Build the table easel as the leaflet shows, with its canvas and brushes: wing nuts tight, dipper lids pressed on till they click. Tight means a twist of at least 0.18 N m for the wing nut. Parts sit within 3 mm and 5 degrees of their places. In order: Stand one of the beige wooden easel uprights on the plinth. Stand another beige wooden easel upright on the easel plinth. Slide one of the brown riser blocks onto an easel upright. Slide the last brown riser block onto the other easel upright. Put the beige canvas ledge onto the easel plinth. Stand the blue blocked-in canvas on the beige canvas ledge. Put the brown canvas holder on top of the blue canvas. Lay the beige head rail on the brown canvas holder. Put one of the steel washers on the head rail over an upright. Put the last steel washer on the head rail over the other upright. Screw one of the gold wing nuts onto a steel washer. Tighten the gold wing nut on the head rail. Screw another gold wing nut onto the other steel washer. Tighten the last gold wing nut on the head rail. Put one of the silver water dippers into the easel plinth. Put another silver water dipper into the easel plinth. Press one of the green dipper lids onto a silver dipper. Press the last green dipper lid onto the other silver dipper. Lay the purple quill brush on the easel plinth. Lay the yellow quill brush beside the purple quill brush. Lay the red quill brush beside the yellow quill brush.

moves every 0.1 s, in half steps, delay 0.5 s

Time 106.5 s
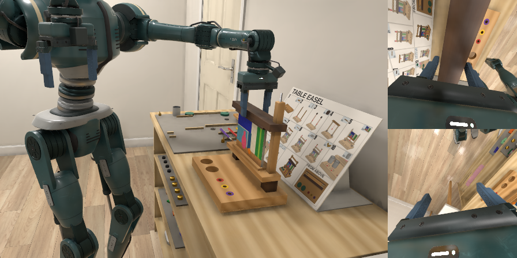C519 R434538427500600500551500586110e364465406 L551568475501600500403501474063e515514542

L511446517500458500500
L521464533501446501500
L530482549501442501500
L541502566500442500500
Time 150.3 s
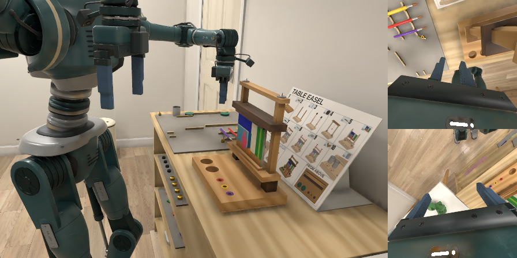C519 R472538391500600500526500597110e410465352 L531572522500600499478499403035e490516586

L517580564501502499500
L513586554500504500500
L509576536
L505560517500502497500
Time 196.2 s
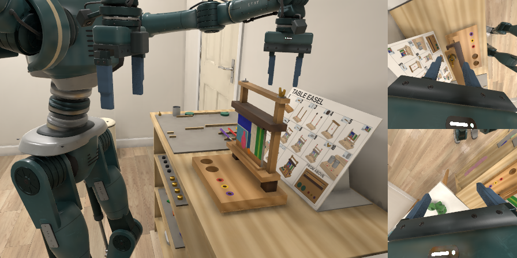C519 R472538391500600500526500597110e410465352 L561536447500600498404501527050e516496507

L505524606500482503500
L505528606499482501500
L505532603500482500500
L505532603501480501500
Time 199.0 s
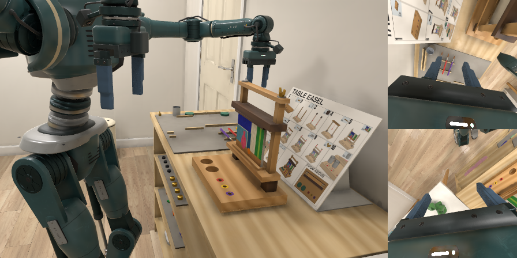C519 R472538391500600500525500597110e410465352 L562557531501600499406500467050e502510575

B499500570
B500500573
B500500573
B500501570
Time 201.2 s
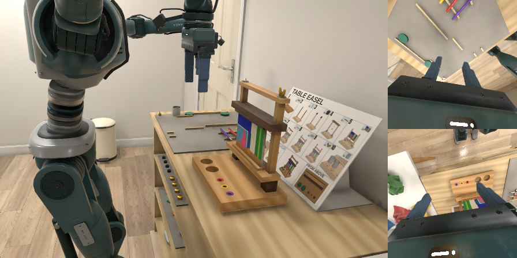C519 R505538431500600500474500597110e471465366 L514558597501600499436500423050e439510606

L463568560500466500500
L456568561500466500500
L452568563500468500500
L448564561500470500500
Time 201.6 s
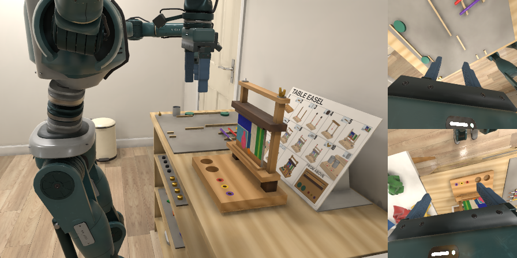C519 R505538431500600500474500597110e471465366 L510569607501600499455500411050e434514607

L439558558500470500500
L432554554500472500500
L423548549501474501500
L417542544501476501500
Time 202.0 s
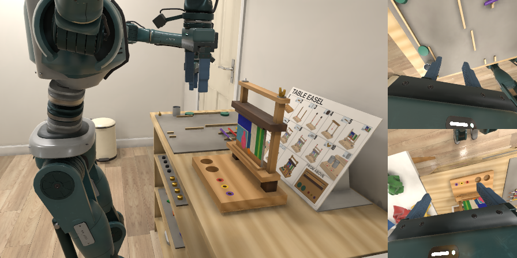C519 R505538431500600500474500597110e471465366 L502582619501600499476499403050e427517609

L413536539500478500500
L412534535500480500500
L416536531500480500500
L429538527500482500500
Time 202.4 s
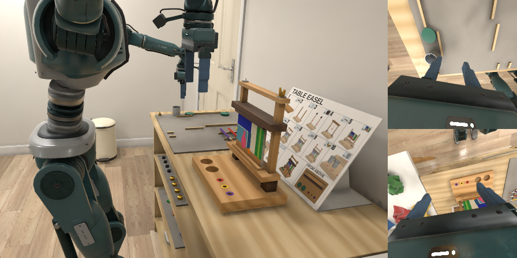C519 R505538431500600500474500597110e471465366 L489594631501600499497499400050e418519610

L453534517500486500500
L477528508500492500500
L494516503
L500506500
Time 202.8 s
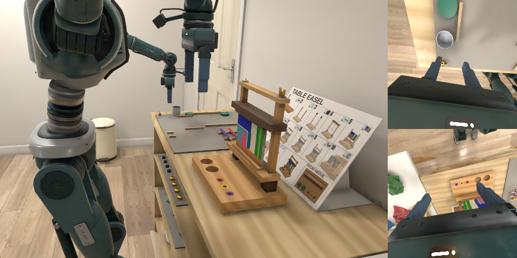C519 R505538431500600500474500597110e471465366 L470603639500600500514499401050e406517610

hold
hold
L501514501500498500500
L501528501500498503500
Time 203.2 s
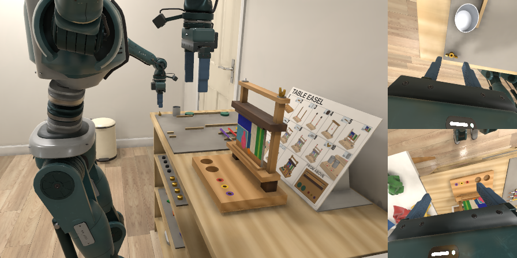C519 R505538431500600500474500597110e471465366 L461610642501600499522499403050e404517610

L501538501500498503500
L501540501
L500532500
L500522500
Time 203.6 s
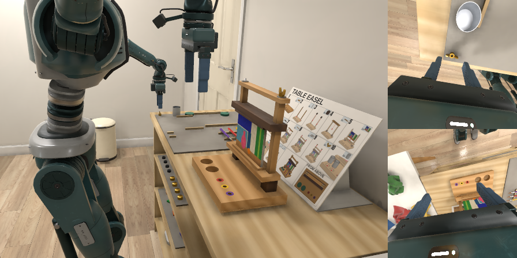C519 R505538431500600500474500597110e471465366 L462611643501600500523499403050e405518610

L500512500
hold
hold
hold
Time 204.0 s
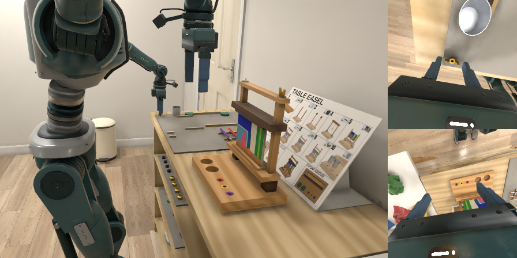C519 R505538431500600500474500597110e471465366 L462618643499600499524499403050e409522610

L500498500500500500460
L500498500500500500460
L500500500500500500460
L500500500500500500461
hold
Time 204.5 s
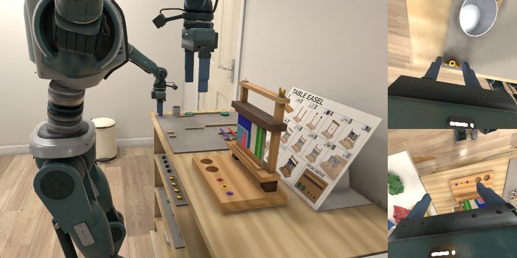C519 R505538431500600500474500597110e471465366 L462620643500600499524500403050e410522610

hold
L500492500
L500478500
L506460494
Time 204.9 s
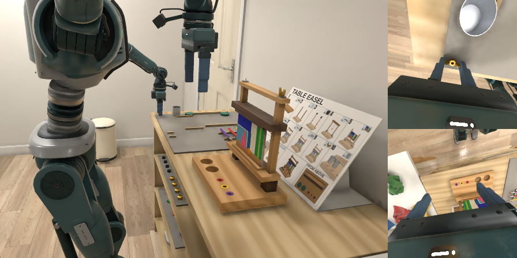C519 R505538431500600500474500597110e471465366 L462620643500600499524500403034e409522610

L515446480500496500500
L525438462500494500500
L538434441499494499500
L548438426500494500500
L553442419499494501500
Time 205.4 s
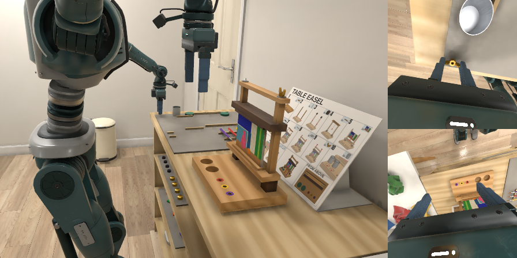C519 R505538431500600500474500597110e471465366 L462615642500600500524500403034e407520610

L555448416499494501500
L555450416500494500500e525494503
L555452416500494500500
L554452415499494499500
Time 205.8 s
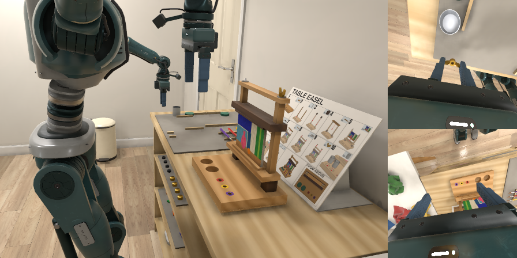C519 R505538431500600500474500597110e471465366 L471600629500600500529500404034e404516610

L551454415497494500500
L553452413499494501500
L553452413500494500500
L553454413500494500500
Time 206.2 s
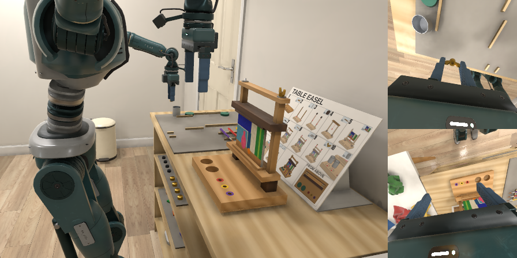C519 R505538431500600500474500597110e471465366 L481590613500600500532500405034e409515611

L553454413500494500500
L553454413500494500500
L551454412500494500500
L551454412500494500500e578490475
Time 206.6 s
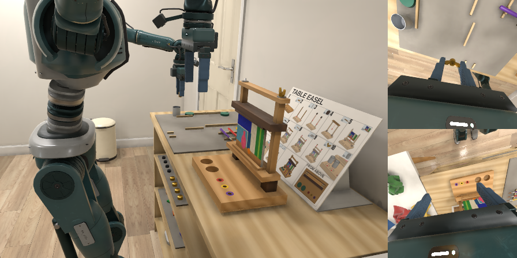C519 R505538431500600500474500597110e471465366 L494579592500600500537500407034e419516610

L551454412499492499500e583484468
L550454410497492500500
L548456412499494501500
L551456412500494500500
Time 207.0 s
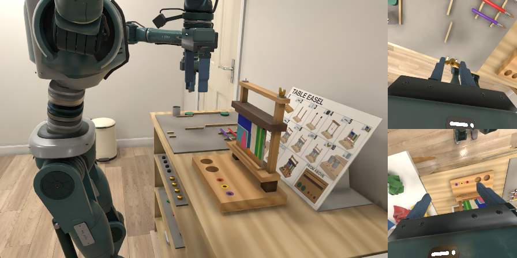C519 R505538431500600500474500597110e471465366 L505569573500600500541500409034e435516607

L553456411501492499500
L550456410499492499500
L549456409499494499500
L550456410500494500500
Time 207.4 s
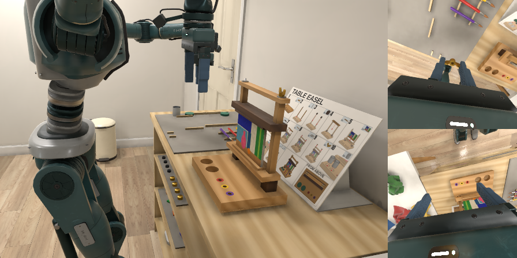C519 R505538431500600500474500597110e471465366 L516559554499600499546500411034e453513599

L550458410500492500500
L551458409500492500500
L551460409500492497500
L551464409500492497500
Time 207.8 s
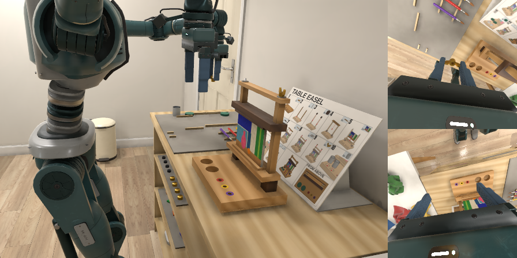C519 R505538431500600500474500597110e471465366 L525550537500600499550499414034e469509585

L550470413500492497500
L544480422500492500500
L532496441500494500500
L519512468500496497500
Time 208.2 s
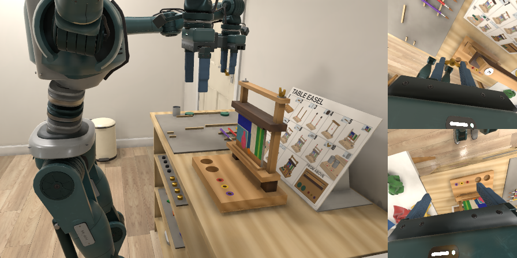C519 R505538431500600500474500597110e471465366 L536542517499600499555500417034e481503566

L510516490
hold
hold
hold
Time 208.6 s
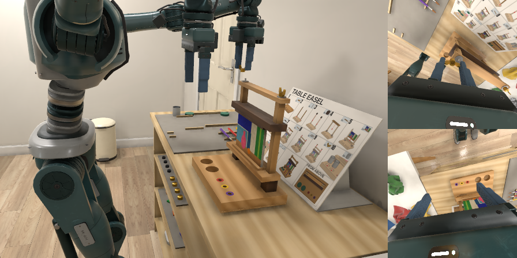C519 R505538431500600500474500597110e471465366 L545537501499600500560500420034e487499546

L499502499
L496506499
L496508499
L499510499501500501500
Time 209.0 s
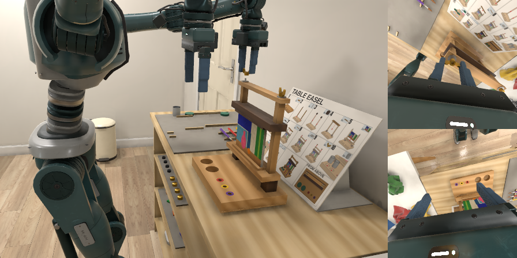C519 R505538431500600500474500597110e471465366 L546539499500600500561500420034e488499544

L500510500
L500510500
L500510500
L500510500
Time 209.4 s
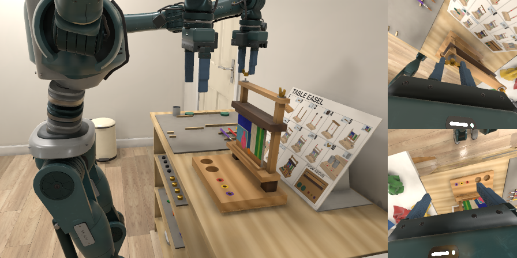C519 R505538431500600500474500597110e471465366 L546541499500600500561500421034e488500545

L500508500
hold
L500500500
hold
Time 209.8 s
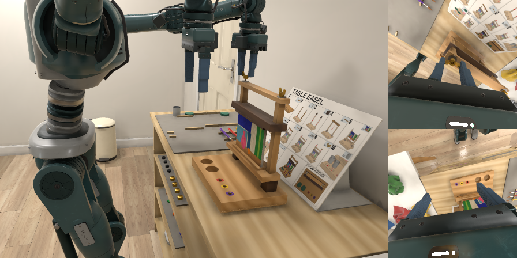C519 R505538431500600500474500597110e471465366 L546543499500600500561500420034e488501545

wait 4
L500502500500546500500
L500502500500594500500
L500502500500612500500
L501502501500612500500
L501502501500614500500
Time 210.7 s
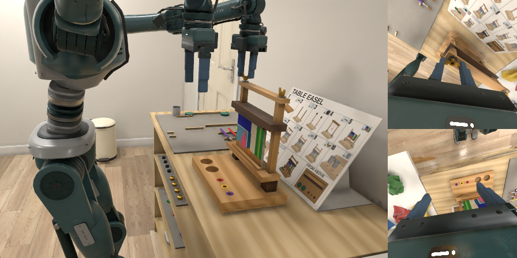C519 R505538431500600500474500597110e471465366 L546543499500600500561500420034e488501545

L501502501499614499500
L501502501499614499500
L500502500500614500500
L500502500501614499500
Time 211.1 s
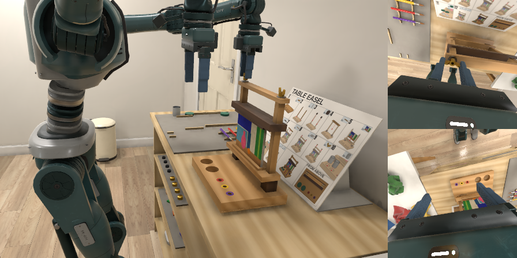C519 R505538431500600500474500597110e471465366 L546543499500600500500500400034e488501545

L501502501500614500500
L501502501500614500500
L501502501501614499500
L500502500501614499500
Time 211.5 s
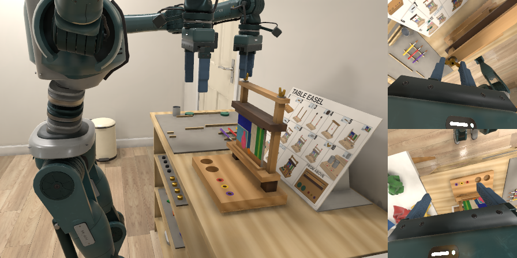C519 R505538431500600500474500597110e471465366 L546543499501600499425500434034e488501546

L501502499500614500500
L501502499500614500500
L501502499500616500500
L501502499500614500500
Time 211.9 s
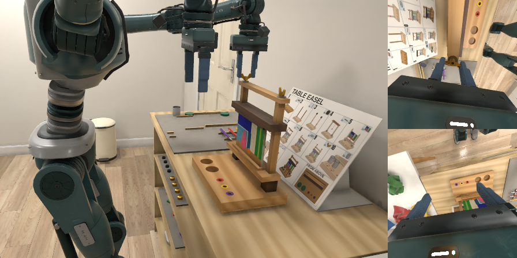C519 R505538431500600500474500597110e471465366 L546543499501600499401501512034e488501546

L500502500501614499500
L500502500501614499500
L500502500500606500500
L500502500501568501500
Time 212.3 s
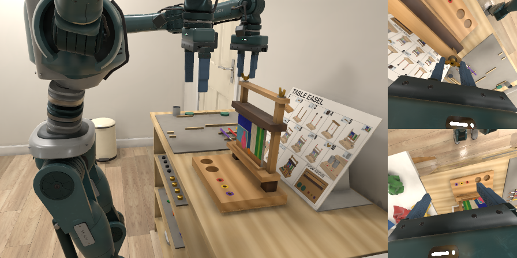C519 R505538431500600500474500597110e471465366 L546543499500600498443501582034e488501546

hold
hold
hold
L500502500501496499514
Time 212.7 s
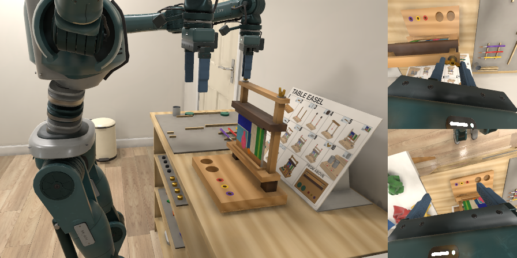C519 R505538431500600500474500597110e471465366 L546543499500600498532502595034e488501545

L500502500500486500509
L501502501500448500500
L500500500500410500500
L500500500500388500500
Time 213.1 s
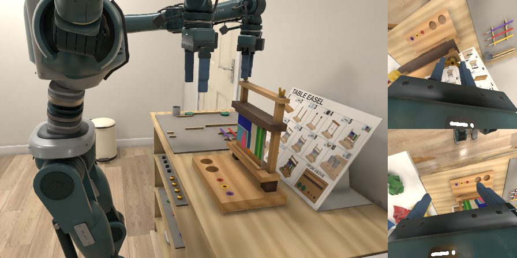C519 R505538431500600500474500597110e471465366 L546543499499600499542502591034e488501545

L500500500500382500500
L500500500500380500500
L500500500500378500500
L500500500500378500500e501508499
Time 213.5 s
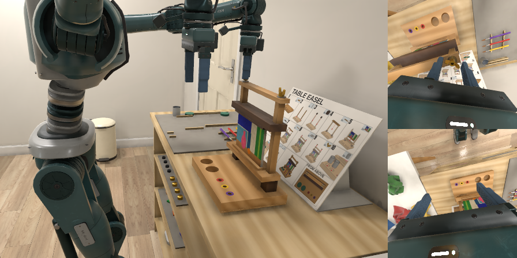C519 R505538431500600500474500597110e471465366 L546544499499600499507501600043e488501545

L500500500500380500500
L500502500500380500500
L500500500500378500500
L500500500500378500500
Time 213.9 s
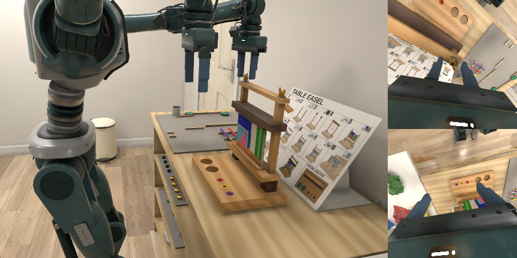C519 R505538431500600500474500597110e471465366 L546544499500600499427501568043e488501546

L500500500500380500500
L500502500500380500500
L500500500500388500500
L500500500500428500500
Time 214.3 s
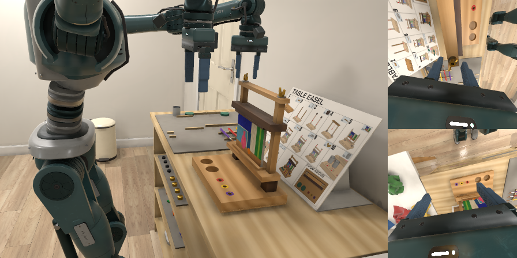C519 R505538431500600500474500597110e471465366 L546544499500600499403500475043e488502546

L500500500501474499500
hold
L500500500500500500500
L500500500500500500480
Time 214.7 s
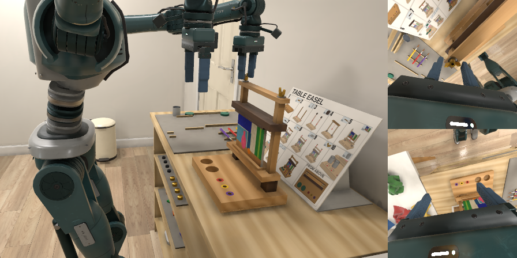C519 R505538431500600500474500597110e471465366 L546544499500600500447500415043e488501545

hold
hold
hold
L500500500500508500500
L500500500500550500500
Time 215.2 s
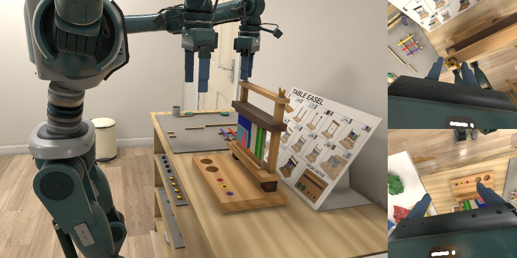C519 R505538431500600500474500597110e471465366 L546544499500600500458501409042e488501545

L500500500500596500500
L500500500500616500500
L500500500500620500500
L500500500500622500500
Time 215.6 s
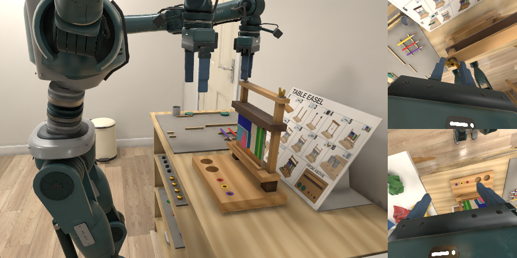C519 R505538431500600500474500597110e471465366 L546544499501600501456501410034e488501545

L500500500500620500500
L499500501500622500500
L499500501500620500500
L500500500500620500500
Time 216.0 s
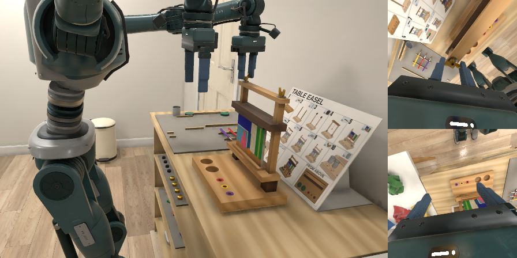C519 R505538431500600500474500597110e471465366 L546544499501600500410501457034e488501546

L500500500500622500500
L500500500500620500500
L500500500500622500500
L500500500500622500500
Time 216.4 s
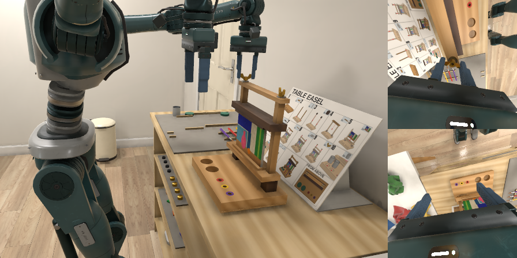C519 R505538431500600500474500597110e471465366 L546544499501600499410501544034e488501546

L500500500500614500500
L500500500500570500500
L500500500500526500500
hold
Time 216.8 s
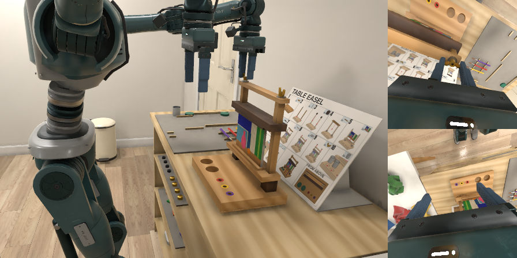C519 R505538431500600500474500597110e471465366 L546544499500600498478502597034e488501546

hold
L500500500500496500514
L500500500500486500509
L500500500500454500500
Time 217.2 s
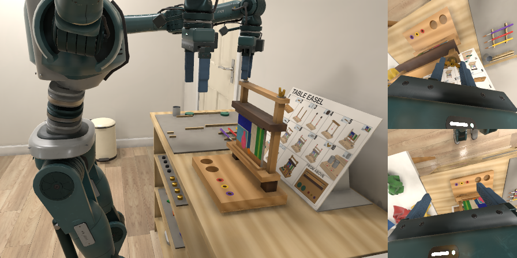C519 R505538431500600500474500597110e471465366 L546544499499600498542502591034e488501545

L500500500500422500500
L501500501500404500500
L501500501500396500500
L500500500500394500500
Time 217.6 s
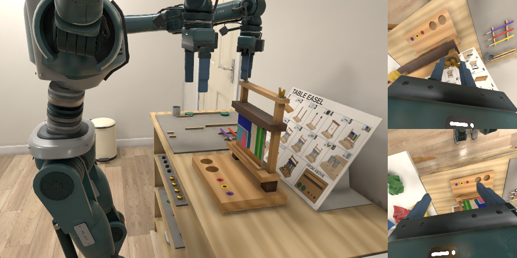C519 R505538431500600500474500597110e471465366 L546544499499600498540502592039e488501545

L500500500500394500500
L500500500500394500500
L500500500500394500500
L500500500500394500500e501506499
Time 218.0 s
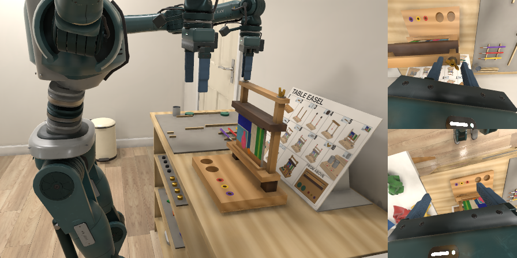C519 R505538431500600500474500597110e471465366 L546544499500600498483502599043e488501546

L500500500500394500500
L499500499500394500500
L500498500500396500500
L500498500500396500500
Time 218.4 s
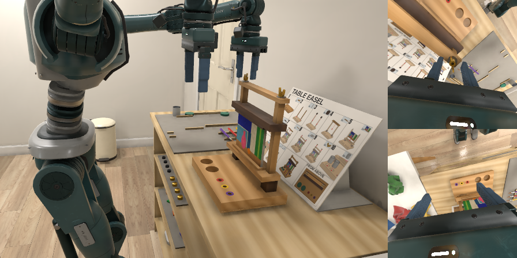C519 R505538431500600500474500597110e471465366 L546544499501600498418501557043e488501546

L500500500500394500500
L500500500500394500500
L500500500500400500500
L500500500500438500500
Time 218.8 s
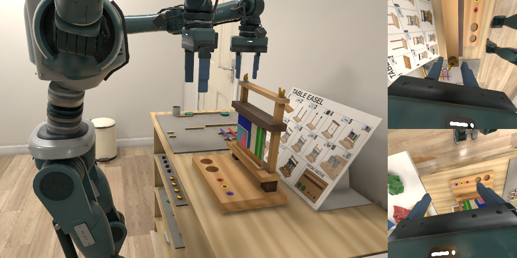C519 R505538431500600500474500597110e471465366 L546544499501600500404501473043e488501546

hold
L500500500500496500500
hold
hold
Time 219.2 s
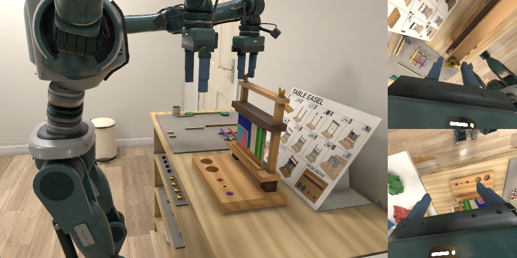C519 R505538431500600500474500597110e471465366 L546544499501600500442501418043e488501545

L500500500500502500480
hold
hold
hold
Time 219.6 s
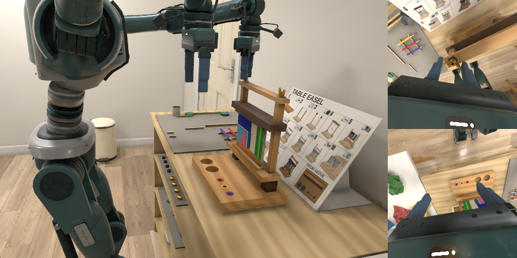C519 R505538431500600500474500597110e471465366 L546544499500600501459501409043e488501545

L500500500499508499500
L500500500499550499500
L500500500500594500500
L499500501500616500500
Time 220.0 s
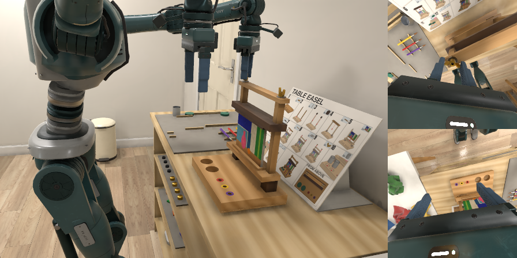C519 R505538431500600500474500597110e471465366 L546544499500600501458501409035e488501545

L499500501500616500500
L500500500500588500500
L500500500500558500500
L500500500501542499500
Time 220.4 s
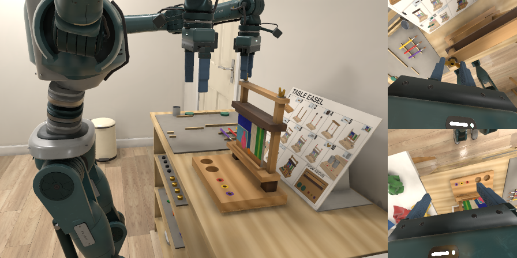C519 R505538431500600500474500597110e471465366 L546544499501600500429501430034e488501546

L500500500501540499500
L500500500500540500500
L500500500500546500500
L500500500500572500500
